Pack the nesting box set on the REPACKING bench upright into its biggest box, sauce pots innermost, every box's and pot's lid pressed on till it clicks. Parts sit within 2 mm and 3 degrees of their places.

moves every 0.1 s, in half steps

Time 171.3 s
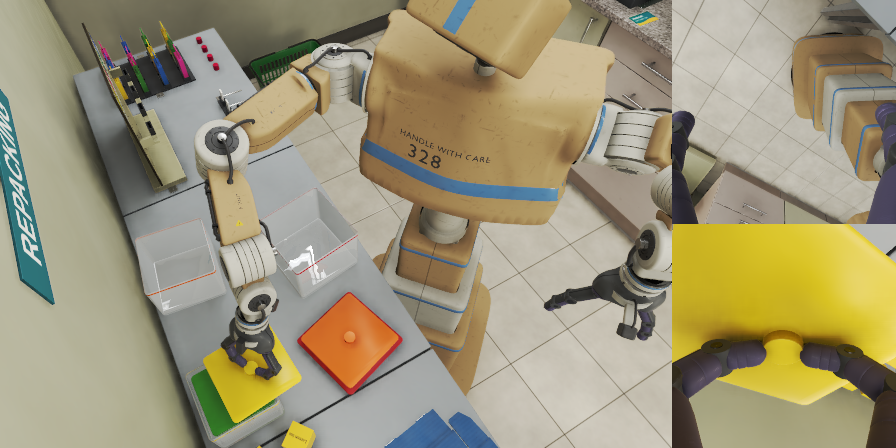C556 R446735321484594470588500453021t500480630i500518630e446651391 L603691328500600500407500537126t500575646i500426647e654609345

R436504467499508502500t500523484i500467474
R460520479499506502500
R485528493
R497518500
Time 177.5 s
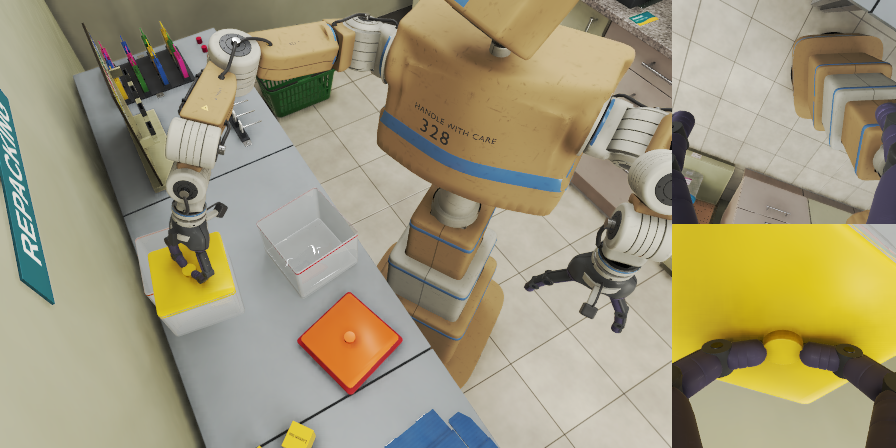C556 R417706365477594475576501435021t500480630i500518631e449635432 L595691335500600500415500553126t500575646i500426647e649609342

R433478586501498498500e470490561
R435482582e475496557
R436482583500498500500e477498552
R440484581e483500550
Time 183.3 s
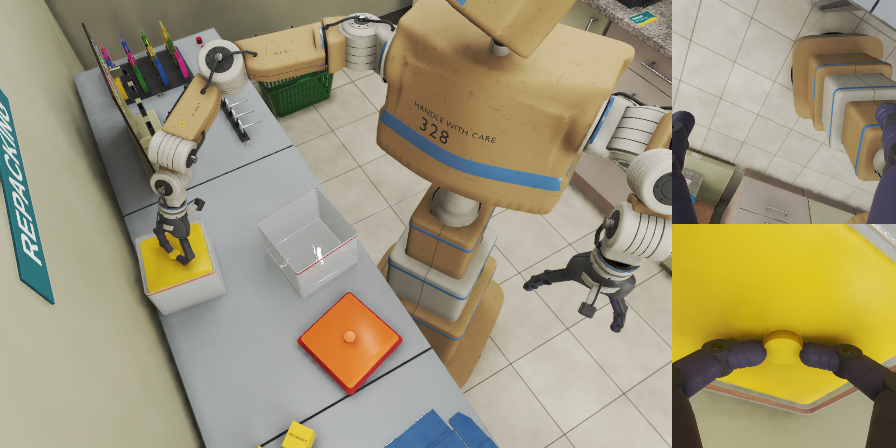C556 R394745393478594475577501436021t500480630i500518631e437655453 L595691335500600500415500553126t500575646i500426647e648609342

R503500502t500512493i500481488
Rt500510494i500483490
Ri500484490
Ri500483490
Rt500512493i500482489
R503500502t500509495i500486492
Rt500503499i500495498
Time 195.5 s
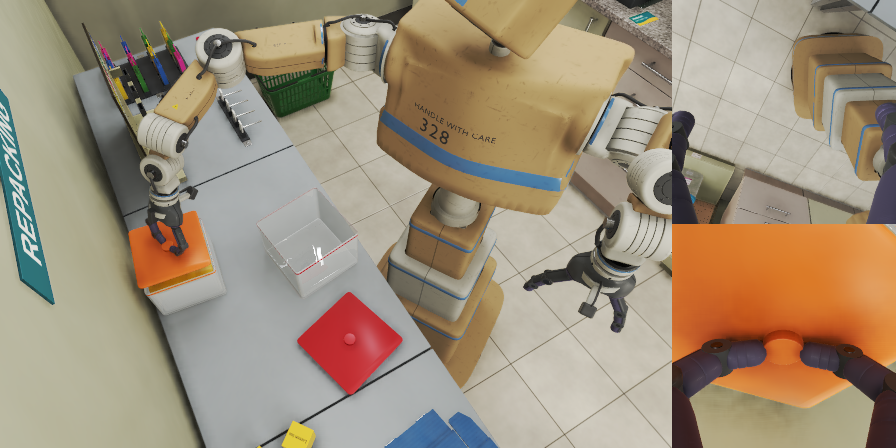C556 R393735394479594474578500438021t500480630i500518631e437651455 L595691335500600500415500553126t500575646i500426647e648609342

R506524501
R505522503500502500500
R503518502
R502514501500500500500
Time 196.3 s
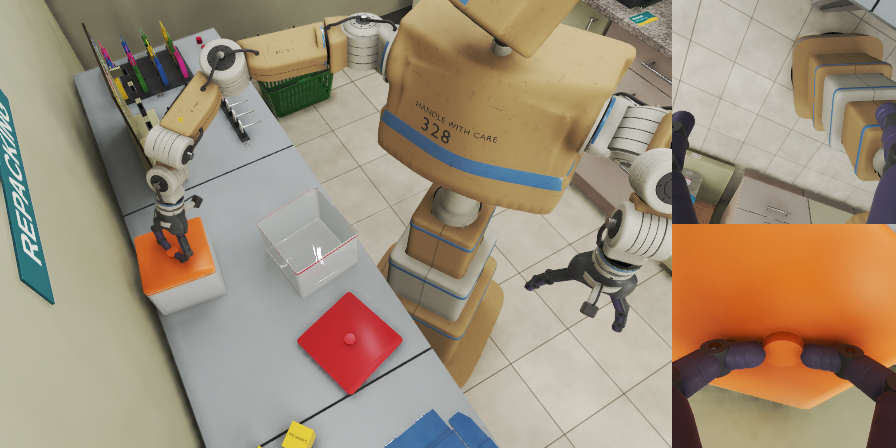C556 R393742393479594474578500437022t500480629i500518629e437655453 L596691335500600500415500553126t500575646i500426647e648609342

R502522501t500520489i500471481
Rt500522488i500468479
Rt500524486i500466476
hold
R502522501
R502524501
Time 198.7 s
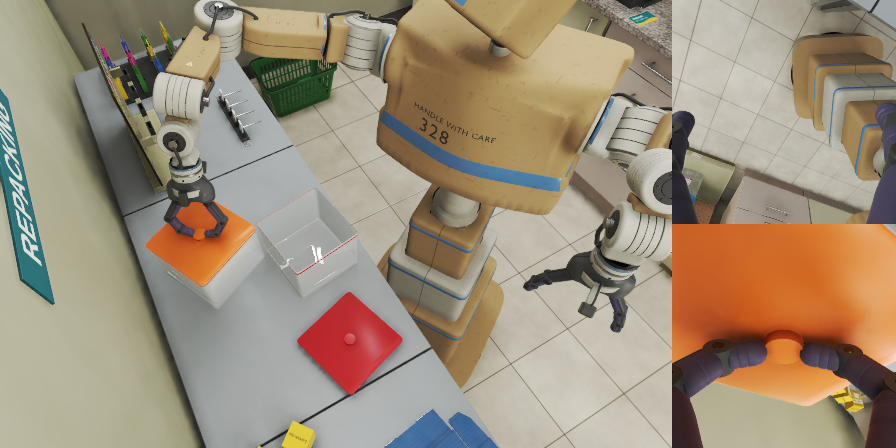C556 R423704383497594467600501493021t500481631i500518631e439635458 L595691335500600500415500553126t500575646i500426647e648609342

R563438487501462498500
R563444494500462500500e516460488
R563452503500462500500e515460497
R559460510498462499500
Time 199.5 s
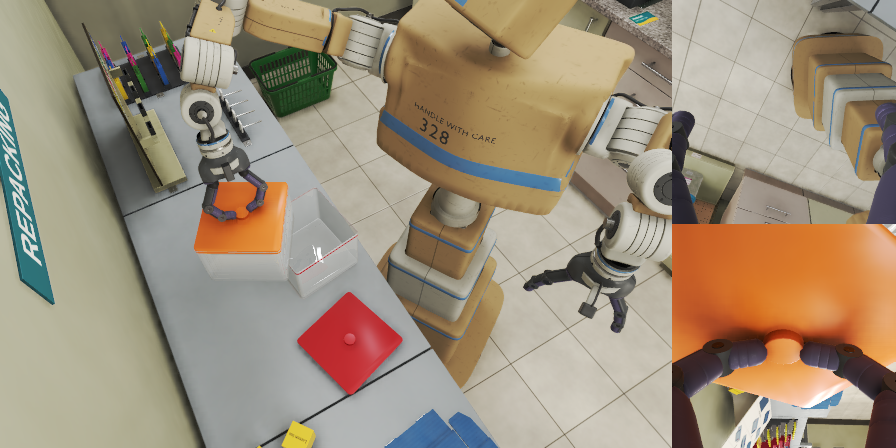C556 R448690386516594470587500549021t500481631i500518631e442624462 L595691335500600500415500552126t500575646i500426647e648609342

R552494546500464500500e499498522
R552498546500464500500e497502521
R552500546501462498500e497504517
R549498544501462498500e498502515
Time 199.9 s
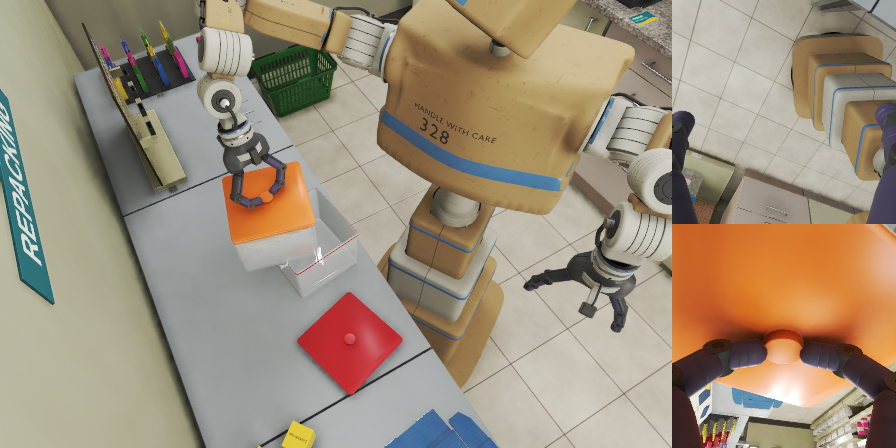C556 R460690396524594476570500571021t500481631i500518632e442625468 L595691335500600500415500552126t500575646i500426647e648609342

R550498545500462500500e500500516
R552498546500464500500e501500514
R547508543501466498500e497506510
R539520536501470498500e495510504
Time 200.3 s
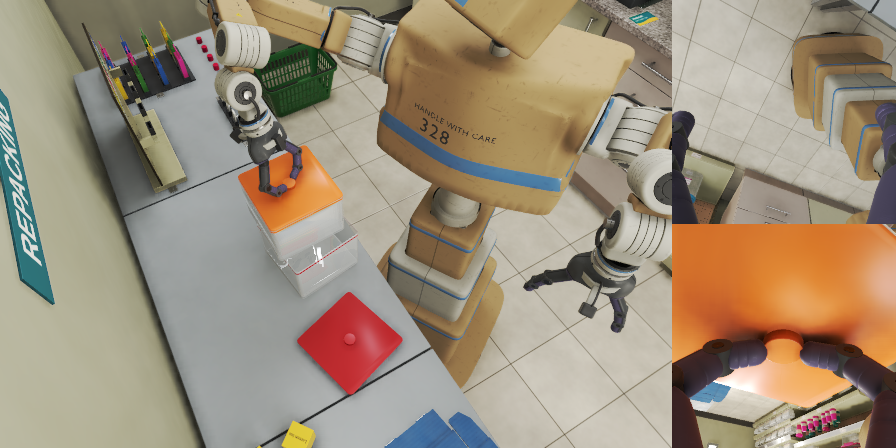C556 R470692406529594483548500588021t500481631i500518631e441626472 L595691335500600500415500553126t500575646i500426647e648609342

R527528522500482500500e495514497
R513530510500494500500e496514495
R502516504e498506496
R501502503500500500500
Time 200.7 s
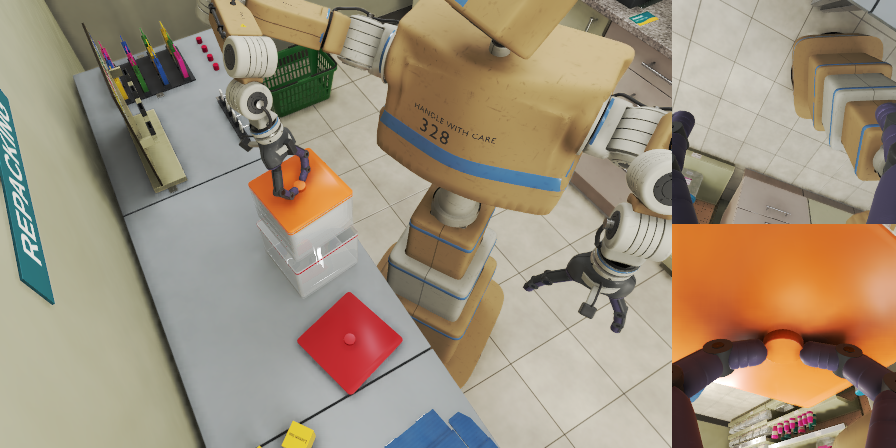C556 R474699409531594486541500591021t500481631i500518631e440628472 L595691335500600500415500553126t500575646i500426647e648609342

hold
hold
hold
hold
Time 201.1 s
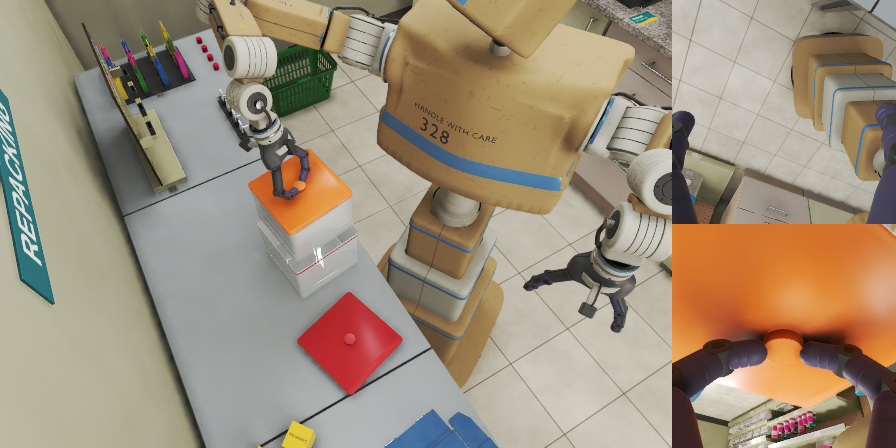C556 R474699408531594486540500591021t500481631i500518631e440628472 L595691335500600500415500553126t500575646i500426647e648609342

R504492500
hold
R504494500
hold
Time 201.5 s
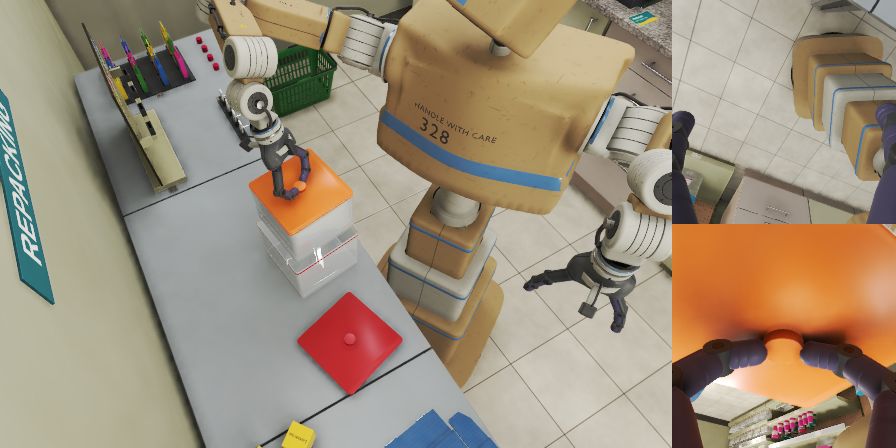C556 R474699408531594486541500591021t500481631i500518631e440628472 L595691335500600500415500553126t500575646i500426647e648609342

hold
hold
hold
hold
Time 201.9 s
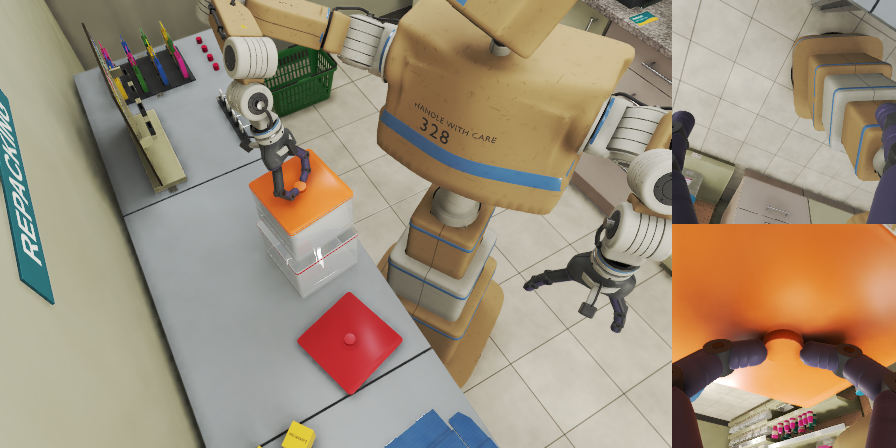C556 R474699408531594486540500591021t500481631i500518631e440628472 L595691335500600500415500553126t500575646i500426647e648609342

hold
hold
R504510505
R506526506497500501500
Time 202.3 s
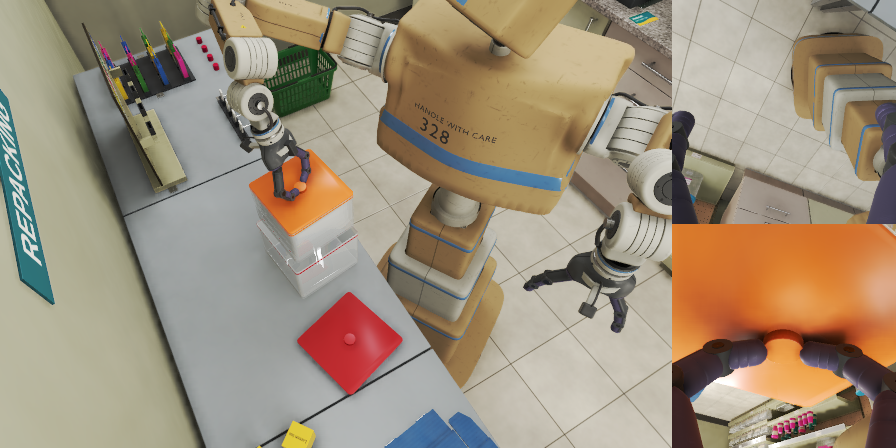C556 R474700408531594486540500591021t500481631i500518632e440629472 L595691335500600500415500553126t500575646i500426647e648609342

R504532505
R501532503
R501540503
R503546502
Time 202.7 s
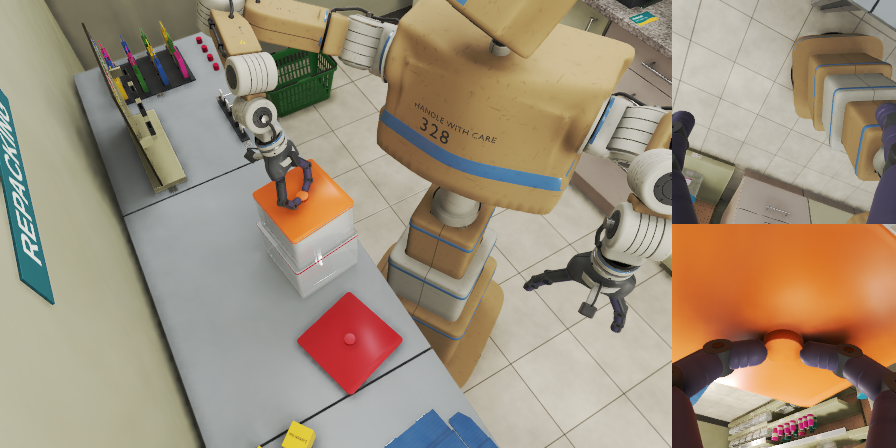C556 R474710409531594485540501591021t500481631i500518631e438634471 L595691335500600500415500553126t500575646i500426647e648609342

R503554502
R502560501
R502562501499502502500e496524484
R501560503e498522483
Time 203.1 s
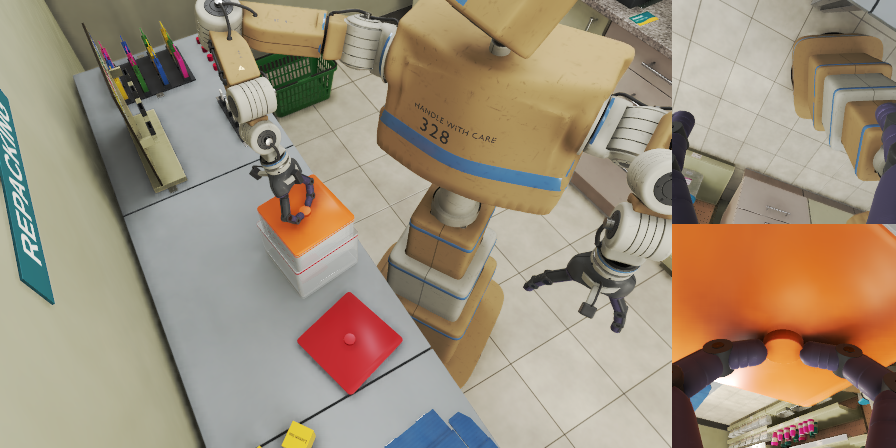C556 R475724409530594485541501591021t500481631i500518631e437640468 L595691335500600500415500553126t500575646i500426647e648609342

R501558503e496526484
R502556504e496528484
R502544501
R502526501
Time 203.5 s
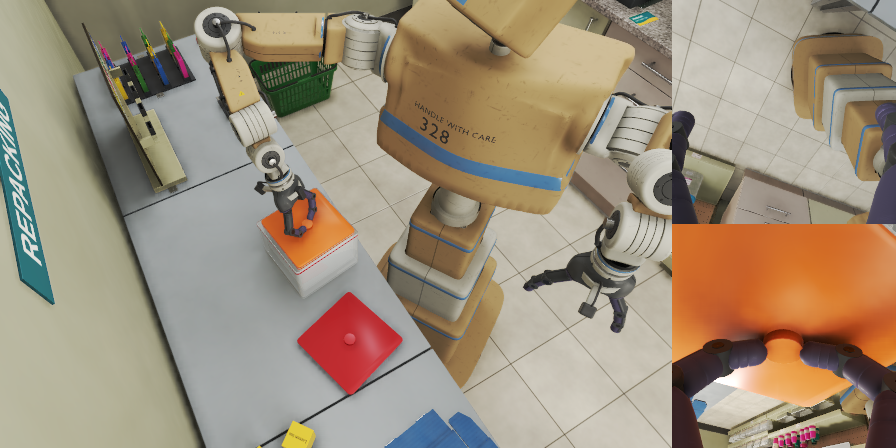C556 R475738409530594485541501591021t500481631i500518631e436646465 L595691335500600500415500553126t500575646i500426647e648609342

R501508503
hold
hold
hold
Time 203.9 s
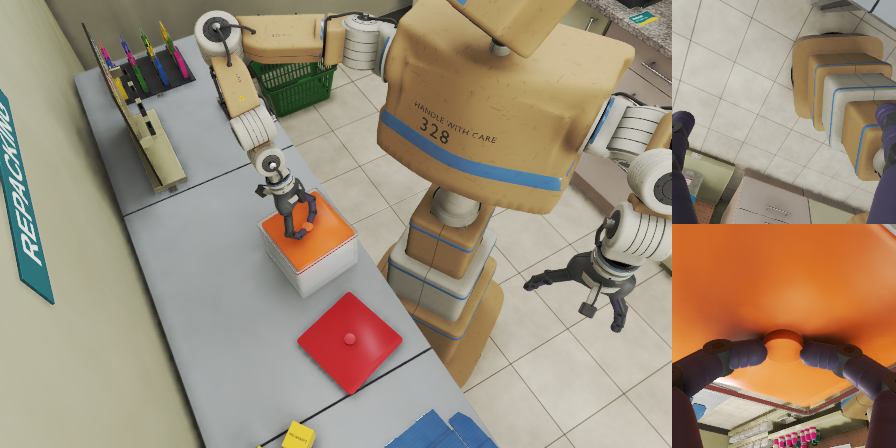C556 R474740409530594485541502591021t500481631i500518631e436647465 L595691335500600500415500553126t500575646i500426647e648609342

hold
hold
hold
R502496501t500521485i500469476
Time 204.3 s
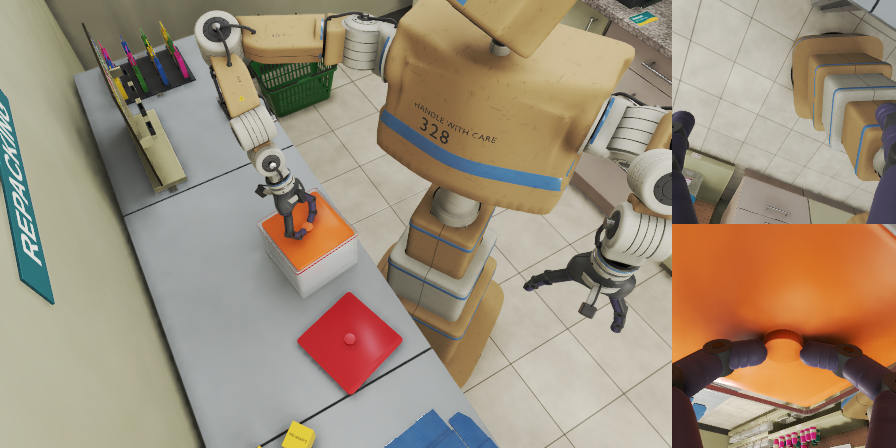C556 R474740409530594485541502591021t500481631i500518631e436647465 L595691335500600500415500553126t500575646i500426647e648609342

R503500499t500518488i500473481
R502502501t500514490i500478485e497512501
R502500501t500510493i500483489e499516502
R501498503t500508495i500486492e500508500
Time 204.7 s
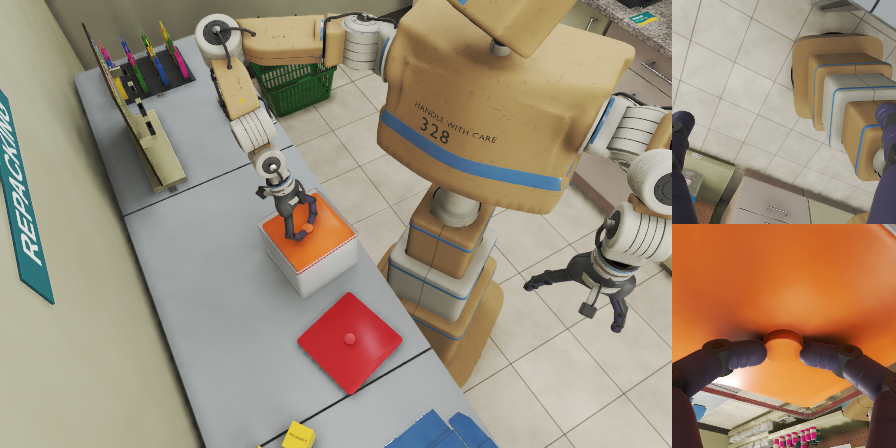C556 R475741409530594485541502591021t500480631i500518631e436649465 L595691335500600500415500552126t500575646i500426647e648609342

hold
Rt500510494i500484491
Rt500511494i500483490
Rt500515491i500478486
R499492502t500521485i500469476
R499488502t500524483i500466472
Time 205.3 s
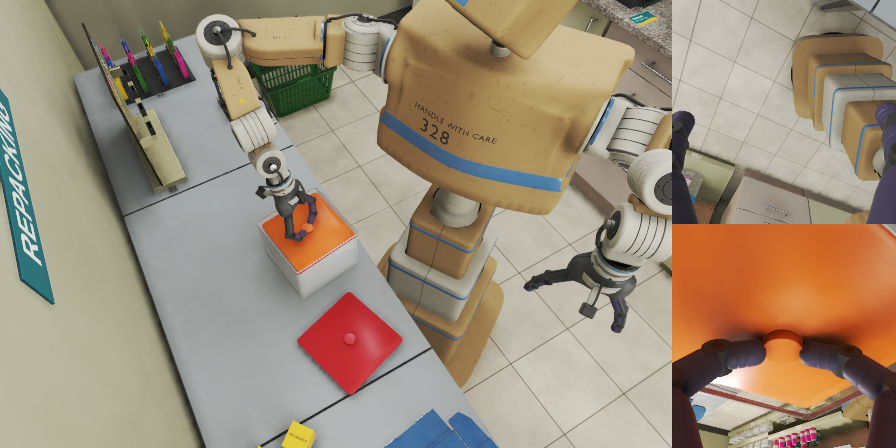C556 R474741409530594485541502591021t500480631i500518631e436649465 L595691335500600500415500553126t500575646i500426647e648610342

Rt500525482i500465471
R500494500
R500498500
R502500501t500525481i500465470
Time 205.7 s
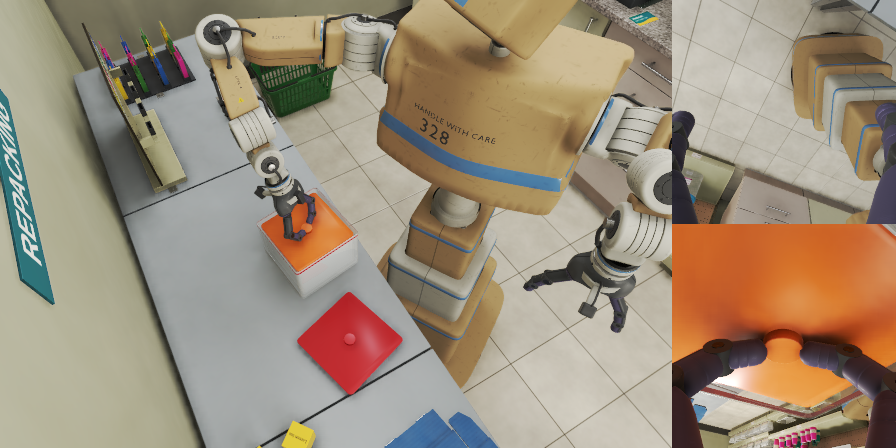C556 R474740409530594485541502591021t500481631i500518632e436649465 L595691335500600500415500553126t500575646i500426647e648610342

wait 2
R502502501t500514492i500478487
Rt500500499i500499500
R502500501t500498500i500502500
Rt500496500i500504500
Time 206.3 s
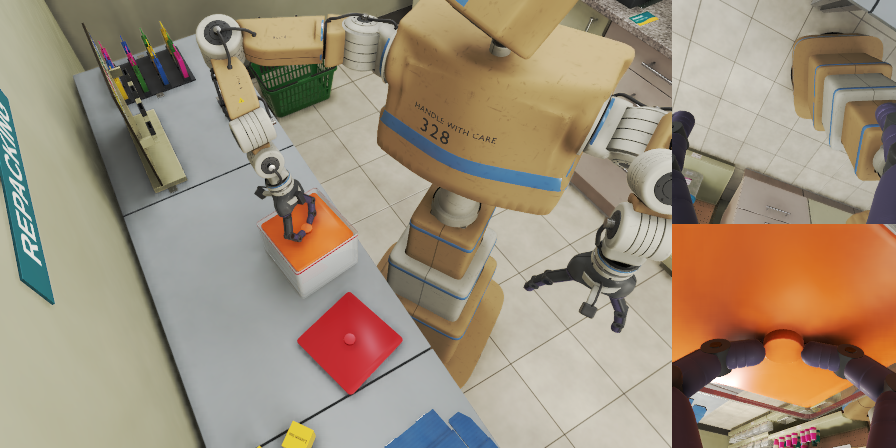C556 R474741408530594485541502591024t500479631i500520631e436649465 L595691335500600500415500553126t500575646i500426647e648610342

Rt500495500i500505500
hold
Rt500499500i500504500
hold
R503498502t500502500
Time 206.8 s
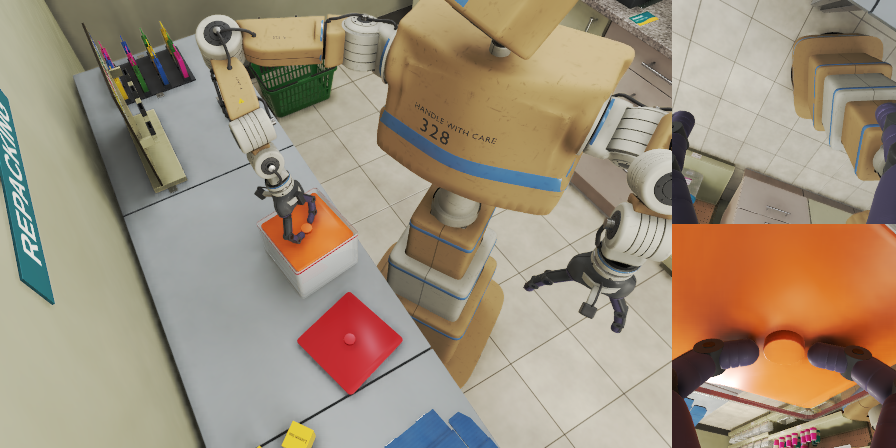C556 R474741408530594485541502591031t500476631i500523631e436649465 L595691335500600500415500553126t500575646i500426647e648610342

R503496502t500502499
R502492501i500501500
R502490501i500499500
R502490501
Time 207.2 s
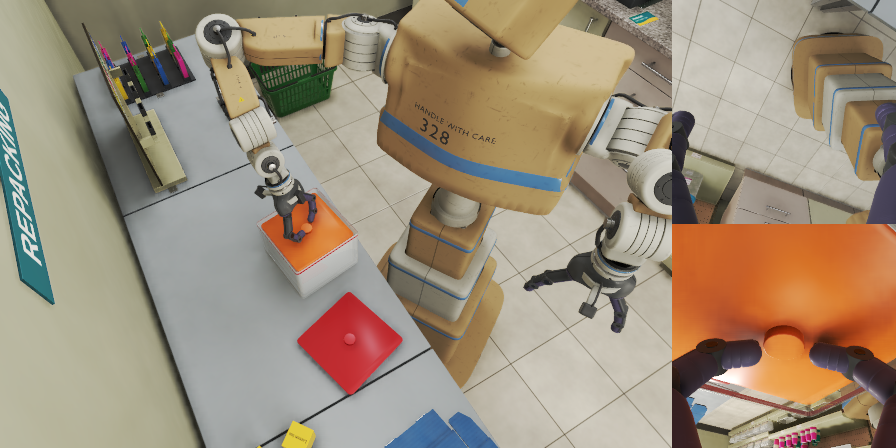C556 R474740408530594485541502591030t500477630i500524631e436649465 L595691335500600500415500553126t500575646i500426647e648610342

hold
Ri500499500
Rt500499500
hold
R501488503t500495500i500504500
R501472503
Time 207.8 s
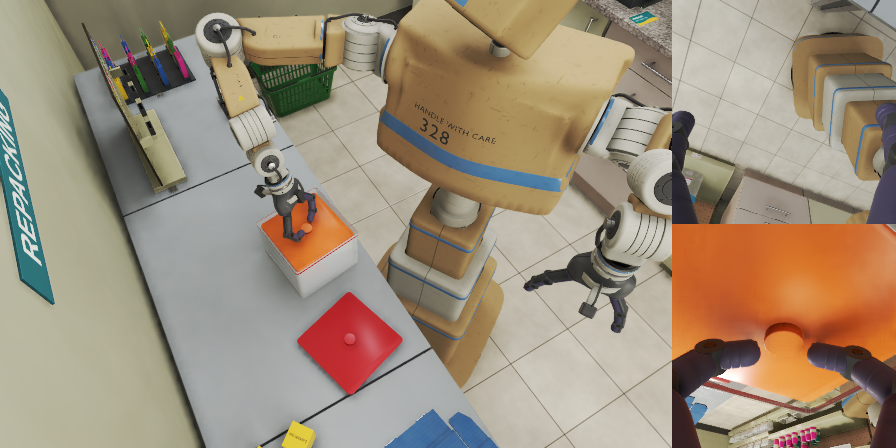C556 R474739408530594485541502591031t500476630i500523631e436648465 L595691335500600500415500553126t500575646i500426647e648610342

R505456496499502502500
R511442485499506502500
R518450464501510503500
R526478441504516505500
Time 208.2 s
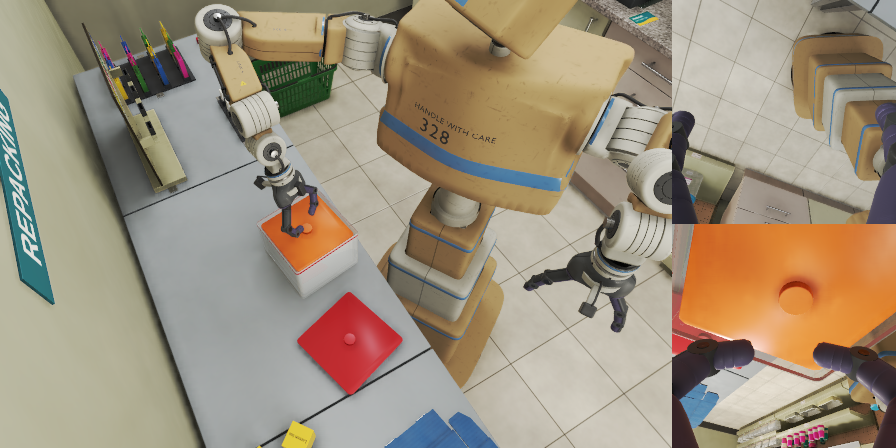C556 R476728404528595483545503589038t500473630i500527631e437643463 L595691335500600500415500552126t500575646i500426647e648610342

R533504422504524505500e519486402
R541516408504528505500
R544524407506528506500
R545532406506530506500
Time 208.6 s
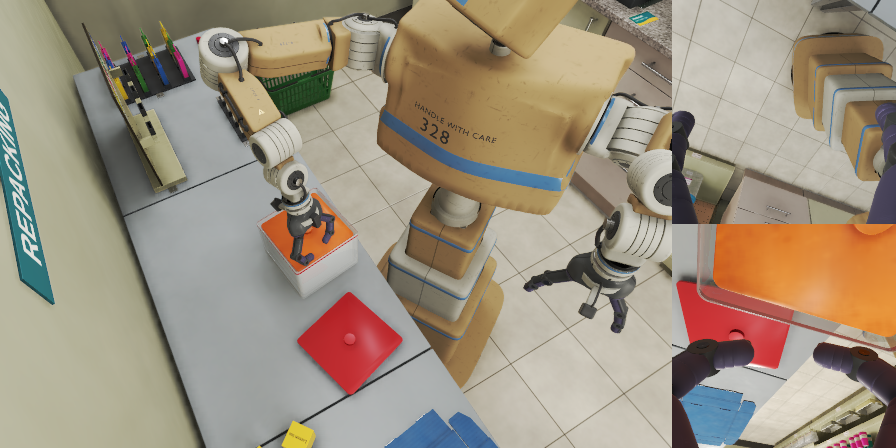C556 R483732385521596483562501579038t500472630i500527631e443642440 L595691335500600500415500553126t500575646i500426647e648609342

R541536408504530505500
R540544410504530505500
R538550413504528505500
R536554417504526505500
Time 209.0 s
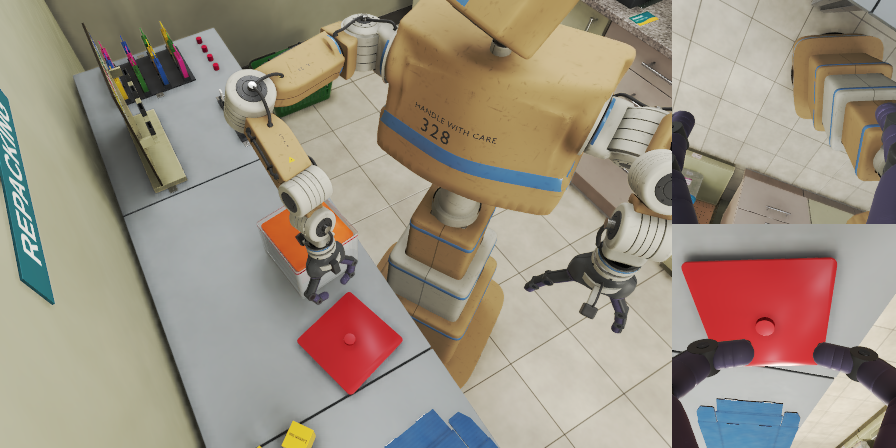C556 R492742365514598484577499564038t500472630i500527631e457649418 L595691335500600500415500553126t500575646i500426647e648609342

R533560422502524504500
R527564432501520505500
R519560455501516503500
R506548481499508502500
